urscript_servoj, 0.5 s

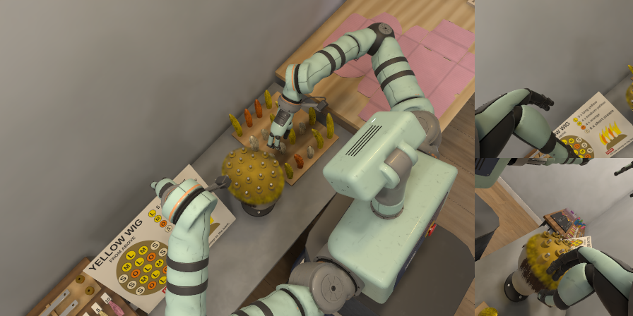R joints 86 65 -51 123 128 -74 13, 393 -59 302, -3 5 -100, 7 100 4, 26, tips 13 20 104, 20 59 106, 5 58 104. L joints 132 92 -66 108 147 -125 92, 418 275 540, 0 0 -100, -100 0 0, 81, tips 13 10 103, 18 -89 104, 3 -90 105. Torso joints 189. Base. Camera 93 340 1302, 34 -26 -91, -78 -61 -12
servoj([1.4960, 1.1285, -0.8950, 2.1528, 2.2355, -1.2942, 0.2240]) # right
rq_move(173) # right
set_thumb([0.013, 0.020, 0.104]) # right
set_index([0.020, 0.059, 0.106]) # right
set_middle([0.005, 0.058, 0.104]) # right
servoj([2.2973, 1.6068, -1.1455, 1.8872, 2.5576, -2.1739, 1.6085]) # left
rq_move(0) # left
set_thumb([0.013, 0.010, 0.103]) # left
set_index([0.018, -0.089, 0.104]) # left
set_middle([0.003, -0.090, 0.105]) # left
set_torso([0.189])
set_base([0.000, 0.000, 0.0000])

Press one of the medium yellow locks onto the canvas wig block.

servoj([1.1888, 1.1106, -0.9398, 2.1935, 1.9868, -1.1791, -0.0143]) # right
rq_move(169) # right
set_index([0.020, 0.060, 0.106]) # right
